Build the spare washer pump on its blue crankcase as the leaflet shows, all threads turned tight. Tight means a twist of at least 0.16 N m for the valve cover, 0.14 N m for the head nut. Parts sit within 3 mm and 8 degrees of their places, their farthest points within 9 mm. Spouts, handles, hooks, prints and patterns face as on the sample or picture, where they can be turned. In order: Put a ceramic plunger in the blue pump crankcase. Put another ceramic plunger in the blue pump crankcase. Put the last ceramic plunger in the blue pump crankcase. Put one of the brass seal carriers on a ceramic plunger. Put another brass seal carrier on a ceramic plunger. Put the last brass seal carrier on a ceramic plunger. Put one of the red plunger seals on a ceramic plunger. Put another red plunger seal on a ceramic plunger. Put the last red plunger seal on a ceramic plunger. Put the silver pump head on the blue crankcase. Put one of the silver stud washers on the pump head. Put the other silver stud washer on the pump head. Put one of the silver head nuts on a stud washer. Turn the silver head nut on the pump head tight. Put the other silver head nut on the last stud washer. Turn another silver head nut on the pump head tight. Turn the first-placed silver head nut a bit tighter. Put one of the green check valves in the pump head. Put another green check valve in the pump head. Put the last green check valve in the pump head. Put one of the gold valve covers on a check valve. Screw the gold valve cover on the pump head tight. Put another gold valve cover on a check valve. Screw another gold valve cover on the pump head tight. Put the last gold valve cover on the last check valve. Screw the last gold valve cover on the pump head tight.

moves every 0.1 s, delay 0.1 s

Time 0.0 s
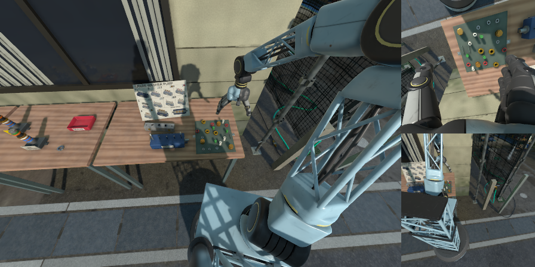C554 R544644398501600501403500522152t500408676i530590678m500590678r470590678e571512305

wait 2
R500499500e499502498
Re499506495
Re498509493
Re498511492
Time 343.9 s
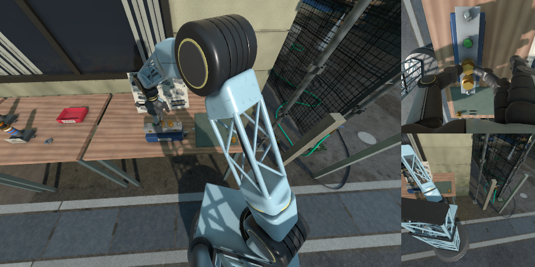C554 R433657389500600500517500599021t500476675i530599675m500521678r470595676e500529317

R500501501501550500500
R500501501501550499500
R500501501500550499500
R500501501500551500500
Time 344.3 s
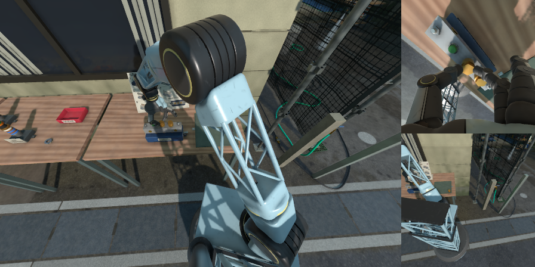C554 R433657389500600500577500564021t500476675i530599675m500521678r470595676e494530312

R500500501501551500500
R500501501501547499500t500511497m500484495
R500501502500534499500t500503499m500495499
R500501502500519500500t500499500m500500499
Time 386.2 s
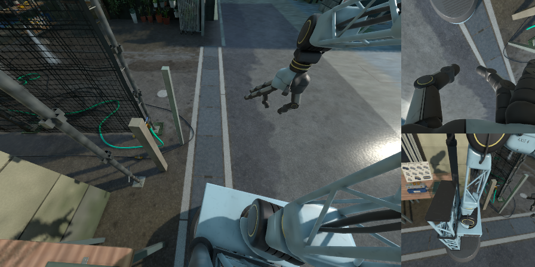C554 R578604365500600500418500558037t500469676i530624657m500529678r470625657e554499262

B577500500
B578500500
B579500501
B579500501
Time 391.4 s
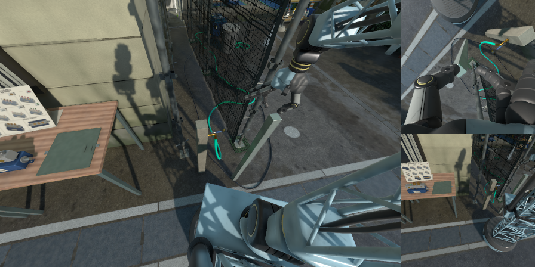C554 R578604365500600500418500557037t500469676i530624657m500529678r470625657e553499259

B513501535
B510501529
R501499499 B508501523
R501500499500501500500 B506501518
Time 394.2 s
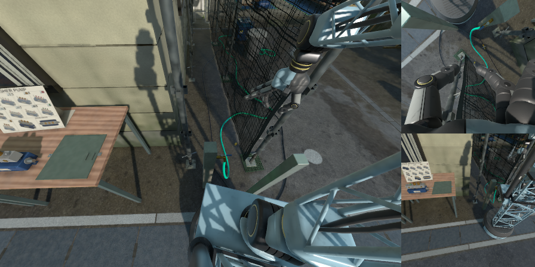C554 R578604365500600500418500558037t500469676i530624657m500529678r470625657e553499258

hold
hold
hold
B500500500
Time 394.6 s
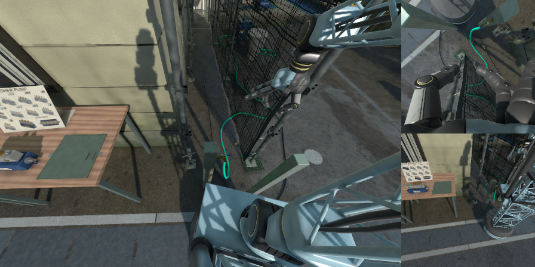C554 R578604365500600500418500558037t500469676i530624657m500529678r470625657e553499259

hold
R501500502
R502501503
R503502505500500499500
R503502505500501499500
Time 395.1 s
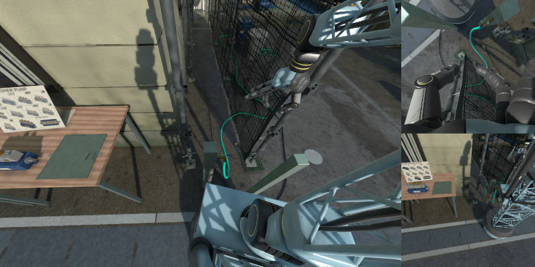C554 R579604366501600500418501558037t500469676i530624657m500529678r470625657e553499260

R504502507500501499500
R505503508500501499500
R506504510500501498500
R506505512
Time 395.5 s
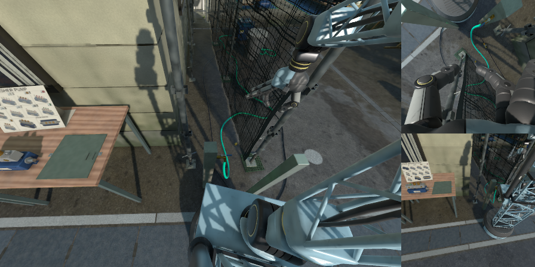C554 R581606370503600499419502559037t500469676i530624657m500529678r470625657e554499263

R507505513501501498500
R508506514501501497500
R508506515501501497500
R508506517500501497500
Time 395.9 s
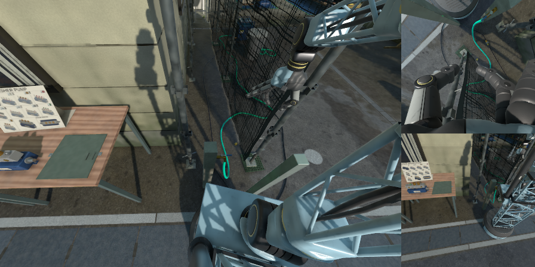C554 R584608375505600500420504560037t500469676i530624657m500529678r470625657e556500269

R510508518501501497500
R510509519501501497500
R510509520501501497500
R511510522501502497500
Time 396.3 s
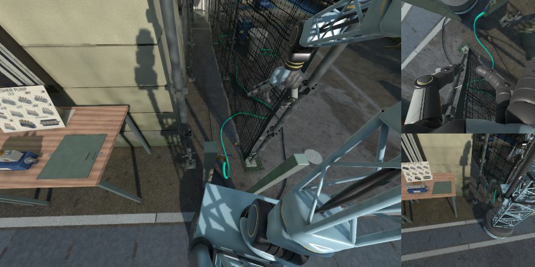C554 R588611383509600501421507561037t500469676i530624657m500529678r470625657e559501277

R512512523501502496500
R512512524502501496500
R511513525502501496500
R512514526502501497500
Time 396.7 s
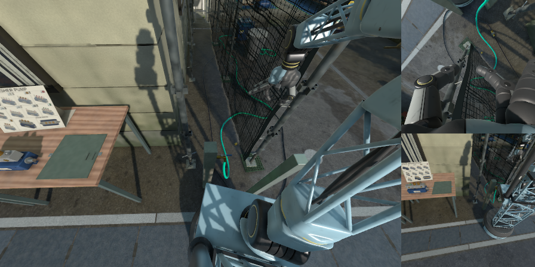C554 R593616392514599502423510563037t500469676i530624657m500529678r470625657e562504287

R512515527502501496500
R512516527502501496500e510510526
R512518528502502496500
R513519529502502496500
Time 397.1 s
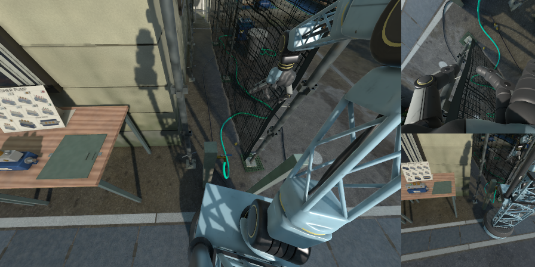C554 R598622404519598503425512565037t500469676i530624657m500529678r470625657e565508298

R512520530502501496500
R511520530503501496500e509513527
R511522530503501496500e510514527
R512524530503501496500e509516528
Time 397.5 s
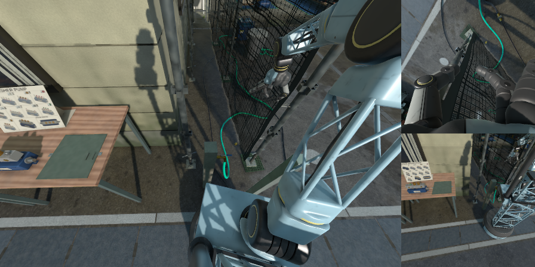C554 R602631416524597505427514567037t500469676i530624657m500529678r470625657e569514310

R511525531503500497500e508518528
R510526531503500497500e507519528
R510526531504501497500e507519528
R509528532504501496500e507520528
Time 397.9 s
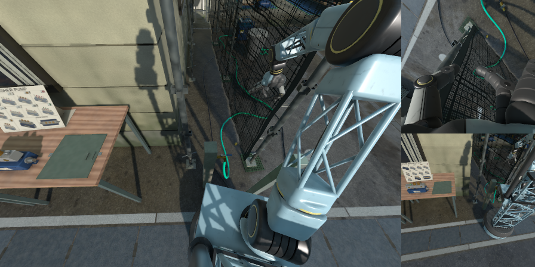C554 R607642430529595509429515569037t500469676i530624657m500529678r470625657e572521322

R508529531504500497500e507521528
R508531530504500497500e507523527
R508531530504500497500e506524527
R506533529504500497500e506525527
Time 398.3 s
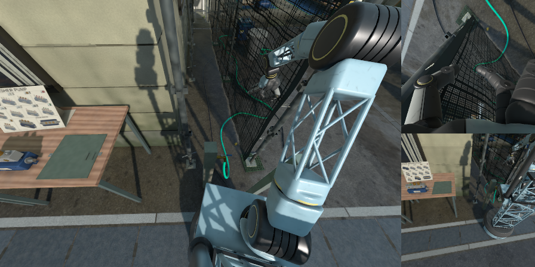C554 R610653441532594512430515570037t500469676i530624657m500529678r470625657e575531334

R505533529504500497500e506525526
R505534528504500498500e506527525
R505535527504500498500e505528524
R504536526504500498500e504528523
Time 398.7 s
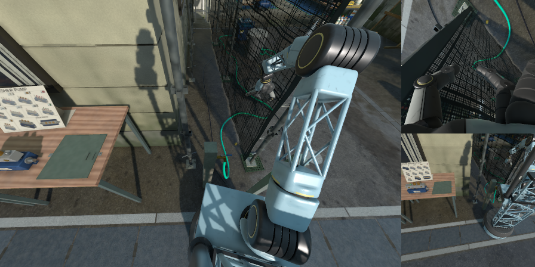C554 R613667453535592516431514571037t500469676i530624657m500529678r470625657e578542344

R503536525504500498500e504528522
R503537525505499499500e504529522
R503538523505499499500e504529520
R502537522504499499500e503530519
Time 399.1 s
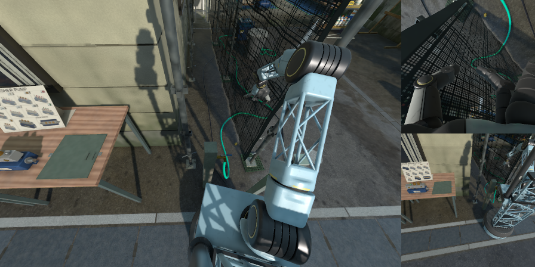C554 R614682463536591521431511571037t500469676i530624657m500529678r470625657e580555353

R500537520504500499500e503531519
R500538520504500499500e502531518
R500538518504499499500e502530516
R499538517504499500500e502530515
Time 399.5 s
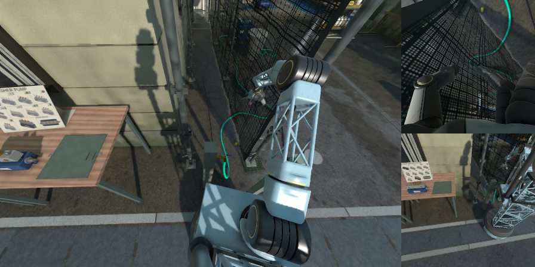C554 R614697472537589525431509572037t500469676i530624657m500529678r470625657e581568361

R498538515504499500500e501530514
R498537514504499500500e501530513
R497537513503499500500e501530511
R497535512503499500500e501529510
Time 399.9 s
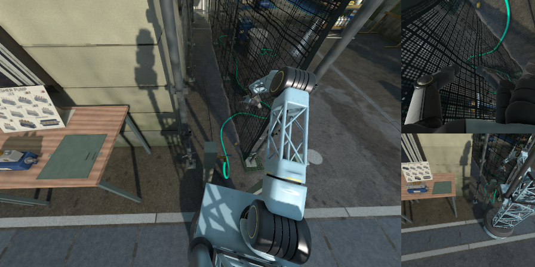C554 R613712478537588529430506572037t500469676i530624657m500529678r470625657e582580366

R497535511503499500500e500529510
R496535509504499501500e500527509
R496534508e499527508
R496533507503500501500e499527507
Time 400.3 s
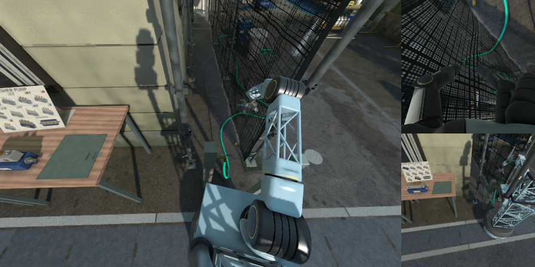C554 R612728482536588533430502571037t500469676i530624657m500529678r470625657e582592370

R496532507503500500500e499527506
R496531505503499501500
R496529504
R496527503502499501500e500522504
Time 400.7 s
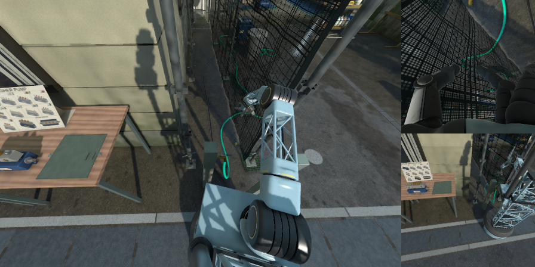C554 R610738484534587535429499571037t500469676i530624657m500529678r470625657e582603373

R495527503502499501500e498522504
R496526502e500521502
R496524502502499501500e498521504
R497522501502500501500e499519503
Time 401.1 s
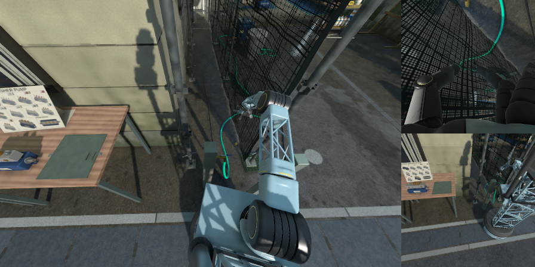C554 R608749485533587537429497570037t500469676i530624657m500529678r470625657e582612374

R496520501e499518502
R496519501502500500500e499516501
R497518500502499501500e498514502
R497516499e499512501
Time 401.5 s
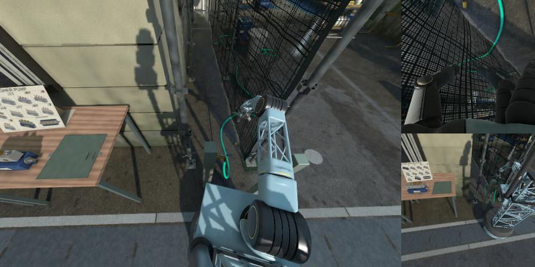C554 R607758486532586540428494570037t500469676i530624657m500529678r470625657e581619374

R498513500e500510501
R498512500e500511501
R498511500e499509500
R498509500501500501500e499506500
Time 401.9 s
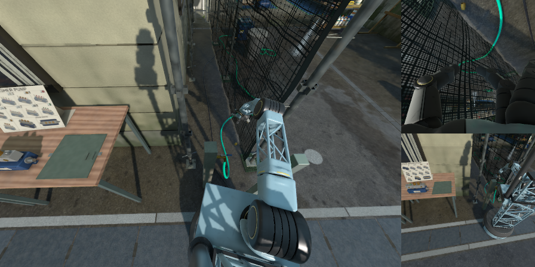C554 R606763486532586540428494570037t500469676i530624657m500529678r470625657e581624375

R498506500e498505501
R499504500e500502500
R499503499e502502499
Re501503501
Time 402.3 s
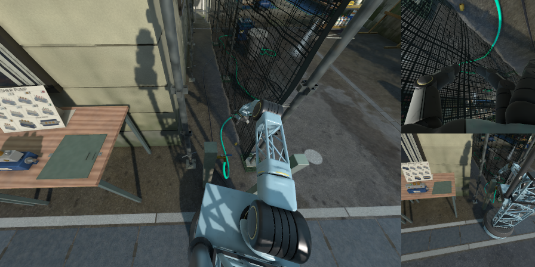C554 R605765486531586540428493569037t500469676i530624657m500529678r470625657e581625375

hold
hold
hold
hold
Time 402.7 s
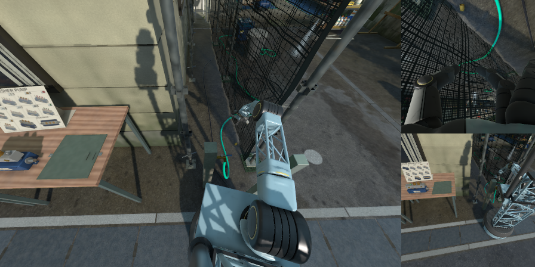C554 R605765486531586540428493569037t500469676i530624657m500529678r470625657e581626375

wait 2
R500501500e500501500
R500504500e500504501
R500509500e501508500
R500514500e500514500
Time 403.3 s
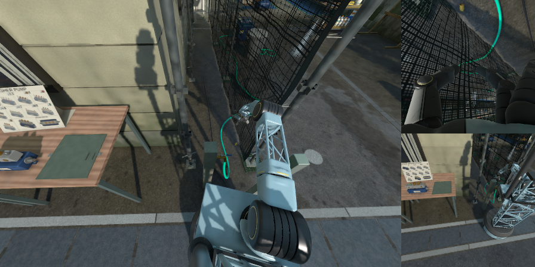C554 R605765486531586541428493569037t500469676i530624657m500529678r470625657e581624375

R501518500e500518500
R500524500e500523500
R500527500e500526500
R500529500e499529500
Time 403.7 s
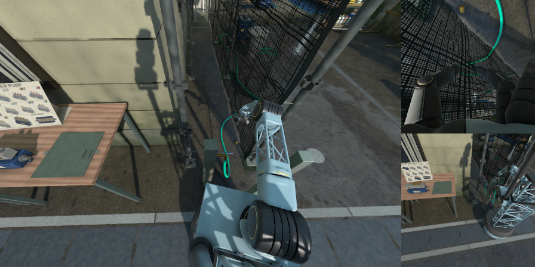C554 R605765486531586540428493569037t500469676i530624657m500529678r470625657e581626375

R500528500e499528500
R500526500e500526500
R500523500e500523500
R500523500e500523500
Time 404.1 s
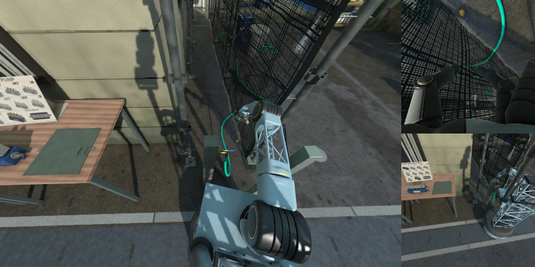C554 R605766486531586540428493569037t500469676i530624657m500529678r470625657e581627375

R500525500e499524500
R500525500e500525500
R500525500e500525500
R500524500e500524500
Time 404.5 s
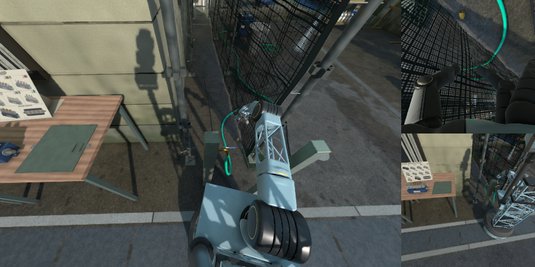C554 R605766486531586540428493569037t500469676i530624657m500529678r470625657e581627375

R500524500e500524500
R500524500e500524500
R500523500e500523500
R500523500e500523500
